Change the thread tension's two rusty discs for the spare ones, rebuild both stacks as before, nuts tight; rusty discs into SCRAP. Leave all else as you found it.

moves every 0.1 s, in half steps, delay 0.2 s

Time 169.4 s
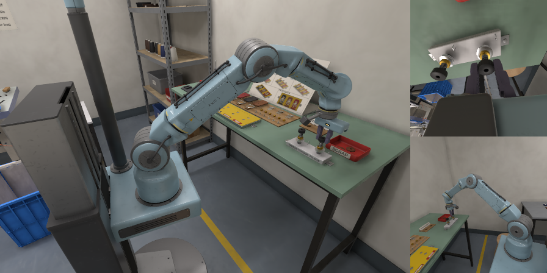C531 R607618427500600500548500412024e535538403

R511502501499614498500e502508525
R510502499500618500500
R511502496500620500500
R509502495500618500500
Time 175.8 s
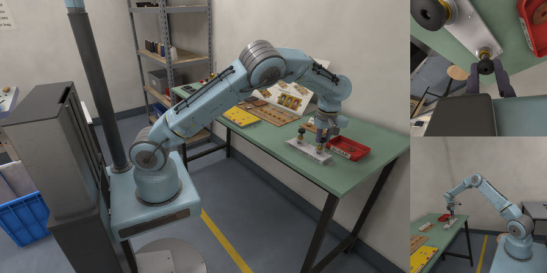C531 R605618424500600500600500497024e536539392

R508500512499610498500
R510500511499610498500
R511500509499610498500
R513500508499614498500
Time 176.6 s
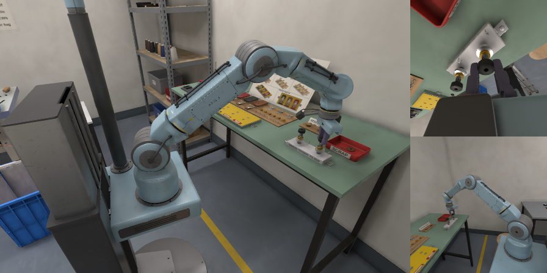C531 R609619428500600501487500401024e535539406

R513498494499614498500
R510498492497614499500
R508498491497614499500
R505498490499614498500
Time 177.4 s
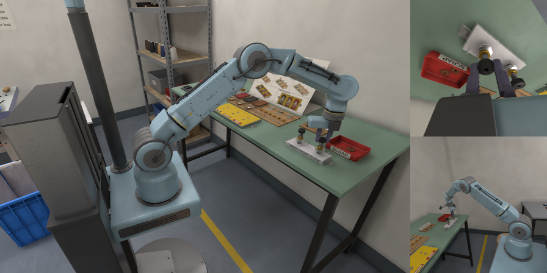C531 R611619424500600500404500527024e535542417

R491498492499620498500e489500529
R490498495499622498500e488502532
R489498498499620498500e485504537
R489498499499606498500
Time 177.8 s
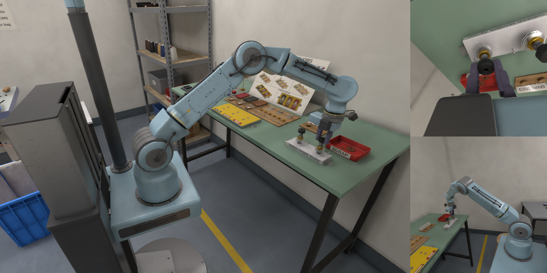C531 R610619422499600500452499587024e533542424

R494496502497562499500
hold
hold
R499496498499498498512
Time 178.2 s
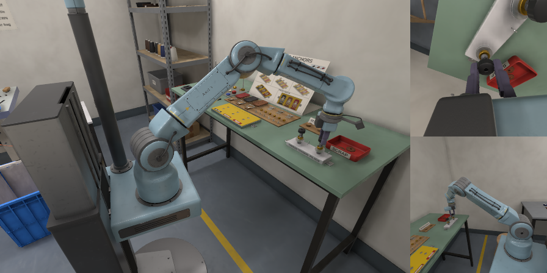C531 R608619421500600500522500598024e531544430

R501496497499490498500
R506500494498450501500
R514504493499406503500
R518502498501384502500
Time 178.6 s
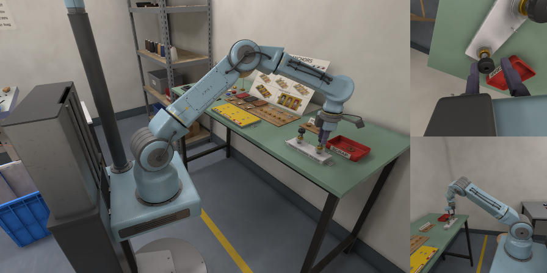C531 R608618421501600500515500599036e530543430

R516498505500380500500
R514500510500380500500
R513500513500380500500
R510502516501380502500
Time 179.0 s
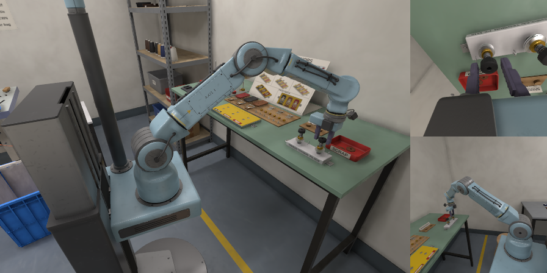C531 R611619421500600500435500576036e533543422

R505500520501380502500
R500500519500382500500
R496500518500382500500
R491500516498378501500
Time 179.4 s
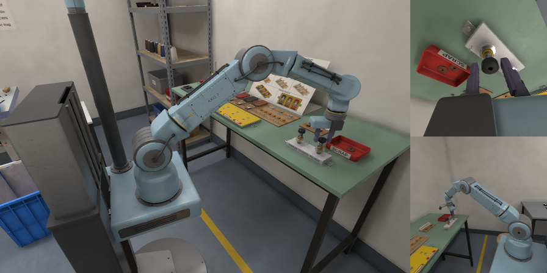C531 R613619425500600500400500497036e536543416

R490502514500380500500
R487500511501384502500
R484500508499384503500e500490468
R483500506500386500500
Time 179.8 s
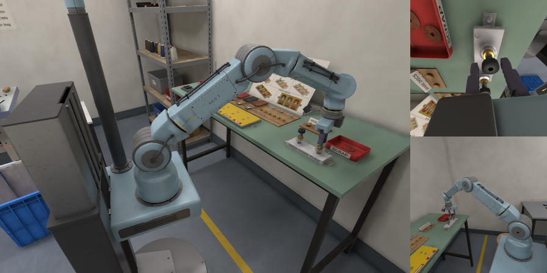C531 R611619428501600500440501420036e536541412

R484500501500384500500
R482500498500386500500
R484500495501384502500
R486500490501386502500
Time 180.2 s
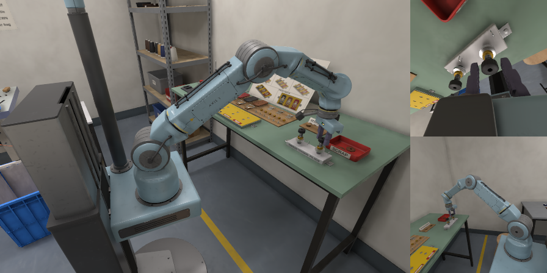C531 R608619429500600500510500401036e536539405

R487500487500390500500
R489500487500392500500
R493500486500394500500
R497502484500394500500
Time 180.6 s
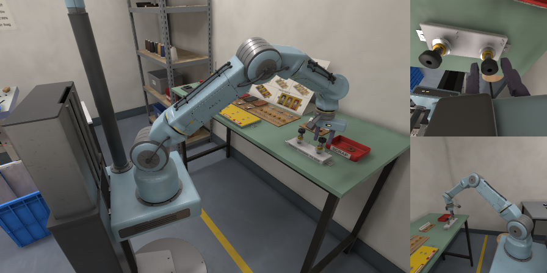C531 R605619427500600500587500450036e535537398

R500500483500394500500
R505500484501396502500
R507500485501400502500
R508500487500400500500e510516469
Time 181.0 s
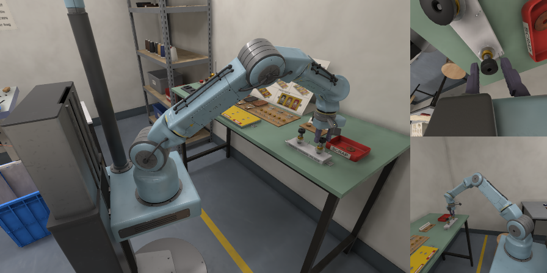C531 R604619424500600500596500527036e535538391

R509502490500398500500e516522465
R513502494501398502500e522538454
R514500497501412502484e526546451
R511500501500448500500e517534471
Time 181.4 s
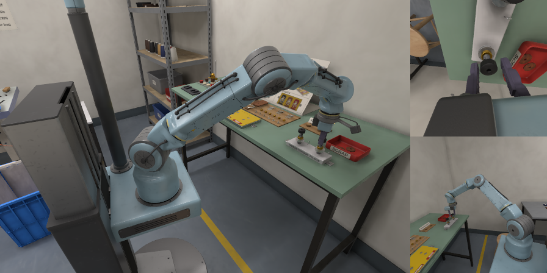C531 R606619421500600500552500586036e538541384

R502500506500492500500e504508499
R494500506500542500500e490476531
R491500505500582500492e478458554
R490500508500600500500e480464547
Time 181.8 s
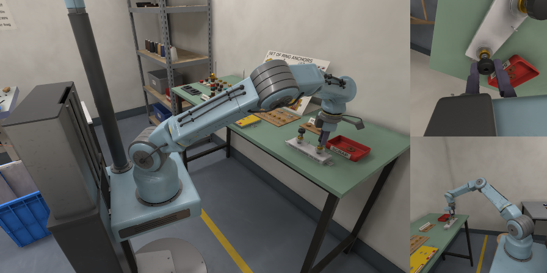C531 R608619421500600500527500596025e541548378

R491500510499602498500
R493500511499604498504
R494500513499604498500
R496500514499604498500
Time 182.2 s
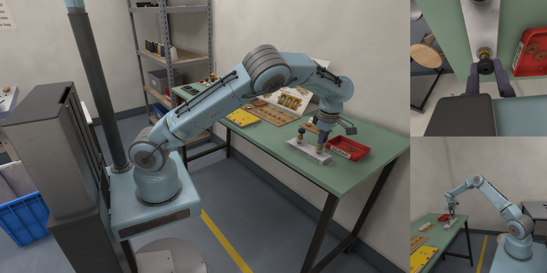C531 R606619423500600500584500554024e538541387

R499500515499604498500
R503500516499606498500
R505500515499606498500
R507500514499610498500
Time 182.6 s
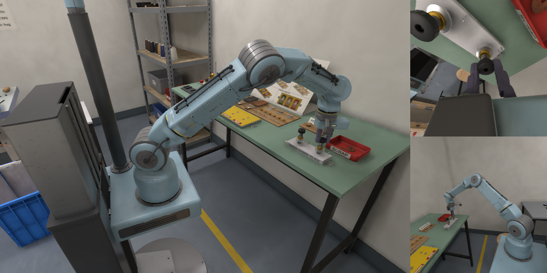C531 R605619425500600500598500480024e536538393

R511498513499614498500
R512498511499614498500
R515498507499616498500e502506529
R516498505499616498500
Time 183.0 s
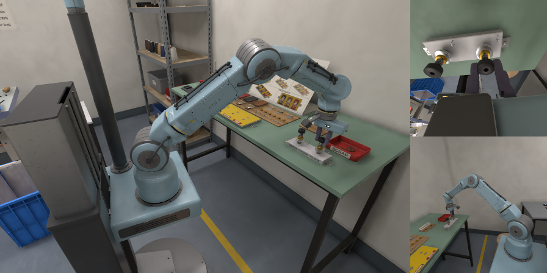C531 R606619427500600500553501415024e535538400

R516498503497616499500
R517498500497616499500
R516498497499616498500
R514498493499614498500
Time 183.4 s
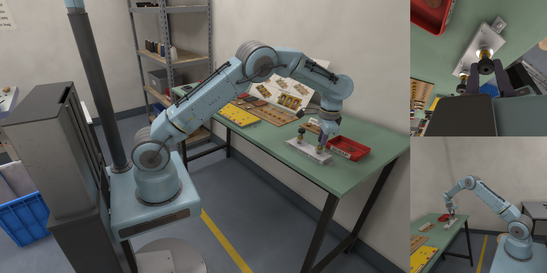C531 R609619427500600500471500404024e536539406

R512498492499616498500
R509498490497618499500
R506498487497620499500
R504498486499620498500
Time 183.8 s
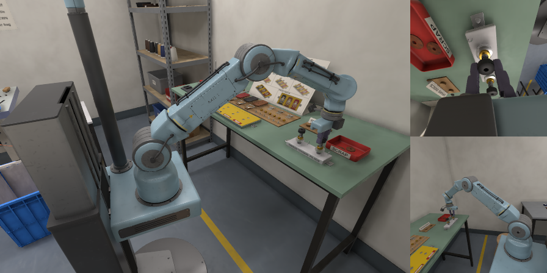C531 R611619426500600501409500458024e535541412

R500498487499618498500
R498498488499618498500e491500524
R494496489497620499500
R492496490497620499500
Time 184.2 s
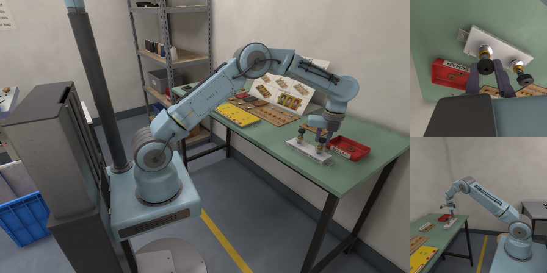C531 R611619423500600501411499545024e535542419

R489496493499622498500
R488496496499618498500
R487496500497612499500
R492496501497570499500
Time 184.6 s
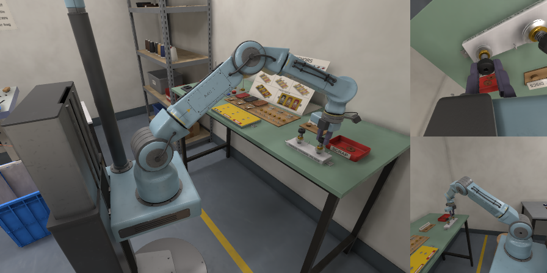C531 R609619422500600501479499598024e532543425

R496496501499526498500
hold
hold
R500496500500500500512
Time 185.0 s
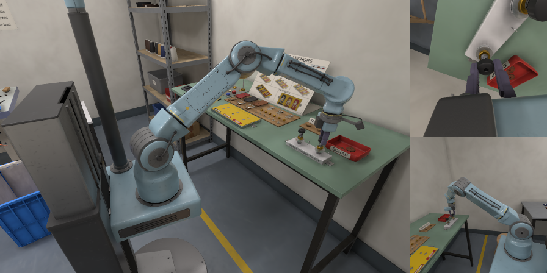C531 R608619421500600500522500598024e531544431

R499496496500492500500
R506496494500450500500
R513502494500404500500
R518502496498384501500
R516500505500380500500
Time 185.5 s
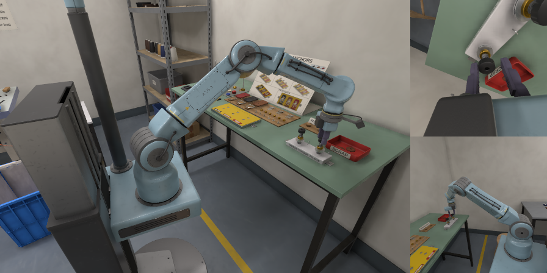C531 R608619421500600500515500599036e531543429

R515500512500380500500
R513500513501382502500
R508500516499380503500
R506502517500378500500
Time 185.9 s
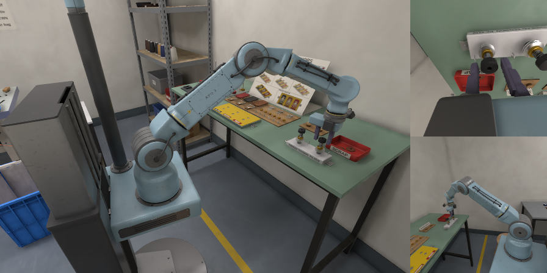C531 R611619421500600500435500576036e534542421

R500500519500382500500
R496500518501382502500e505496471
R493502517501380502500e505496471
R490500514500382500500e500492475
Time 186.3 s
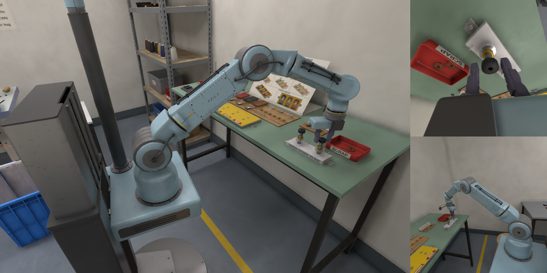C531 R613619425500600500401500486036e536542416

R486500513500384500500e498490475
R484500510500382500500
R484500503500386500500
R481500500498388501500
